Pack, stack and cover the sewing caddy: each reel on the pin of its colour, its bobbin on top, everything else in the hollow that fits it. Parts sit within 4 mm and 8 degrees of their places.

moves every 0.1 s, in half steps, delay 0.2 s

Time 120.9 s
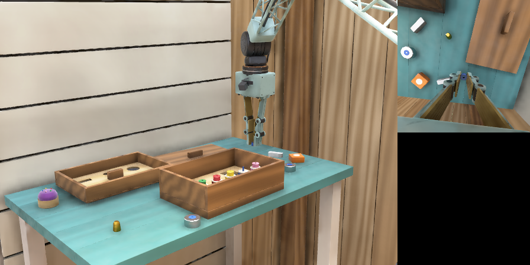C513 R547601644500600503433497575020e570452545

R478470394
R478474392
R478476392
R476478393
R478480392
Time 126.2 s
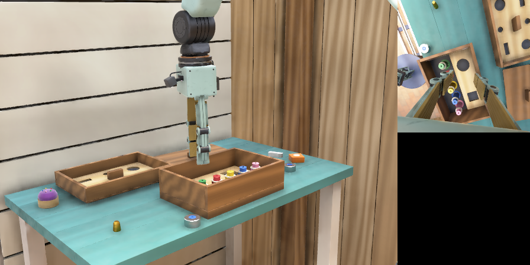C513 R492585553502600500476500597069e534407494

R386504485501522504500
R386504485501522504500
R386504485499522504500
R386506485501522504500
R389506488501522504500
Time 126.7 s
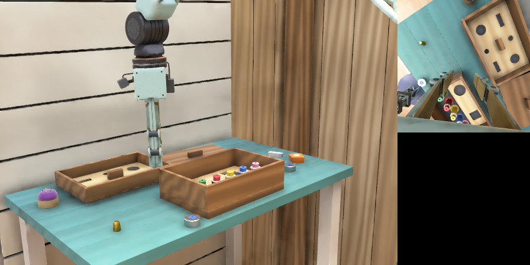C513 R463586548502600500497500600069e518415490

R386510487501522504500
R386510487501522504500
R386510487501522504500
R386512487501524504500
R386514487501526506500
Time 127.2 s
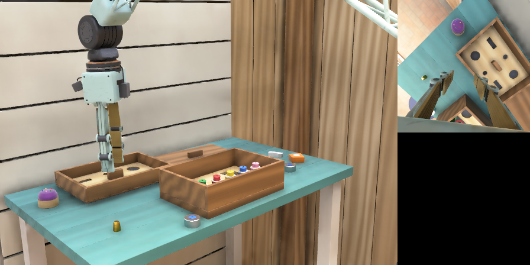C513 R436587545502600500516500599069e505425487

R386518487503528506500
R390520488503530504500
R394524487501534504500
R411528491501534506500
R436526494501532506500
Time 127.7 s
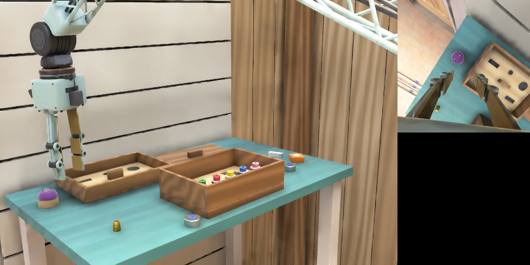C513 R408591541503600500540499592069e489441484

R461522496503526506500
R480518499503520504500
R494510501501512504500
R499504504
hold
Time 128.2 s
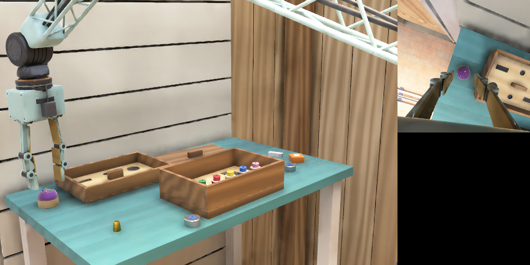C513 R395597540501600500562499579069e480455483

R500500500
hold
hold
hold
hold
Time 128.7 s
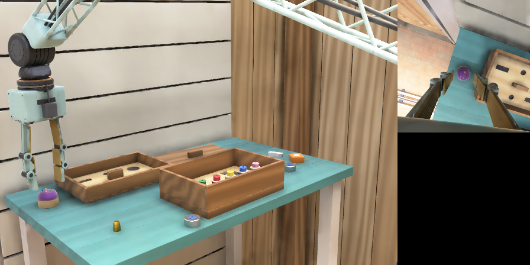C513 R395597540500600500562500579069e480454483

R500526498
R500552498
R500564498
R500550500
R500524500
hold
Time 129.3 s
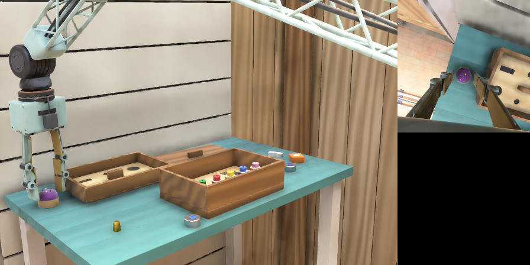C513 R395606540501600499562500579069e478460484

R500498500
hold
R500502500500500500460
R500500500500500500460
R500500500500500500460
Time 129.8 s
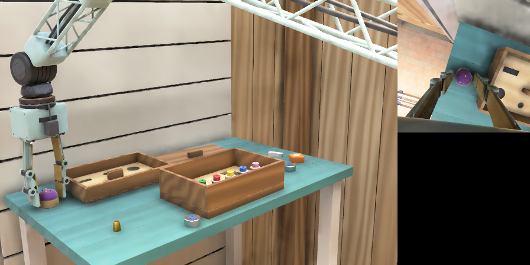C513 R395609540500600500562500579068e478461485

R500500500500500500460
R500500500500500500490
R500500500500500500490
R502496500500500500490
R512476502500502500500
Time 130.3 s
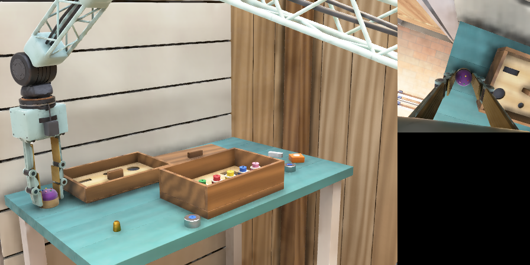C513 R395609540500600500562500579052e478461485

R529450503500504500500
R558432505500506500500
R582428506500506500500
R597434510498506498500
R603440511497506496500
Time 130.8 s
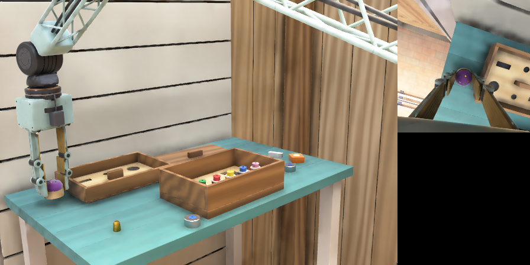C513 R403599540499600501564500577051e486445484

R608452512
R611456510497504494500
R611460512497504494500
R613464511497504494500
R616470513497504494500
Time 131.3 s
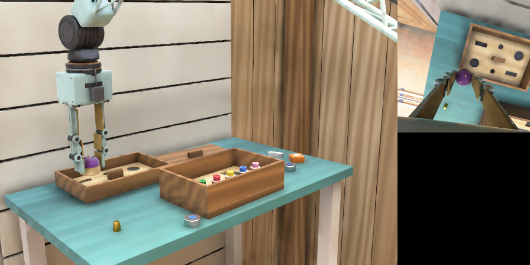C513 R430585543498600501568501574051e504423485

R618476513
R618482513499504494500
R618490513499504496500
R618500513499504496500
R618512513497504496500
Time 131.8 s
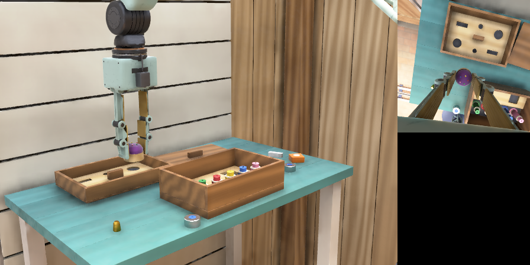C513 R457579546498600501570501572051e519411486

R610532512497506494500
R599550512499506494500
R575572510499506496500
R548580506
R523572502502502498500
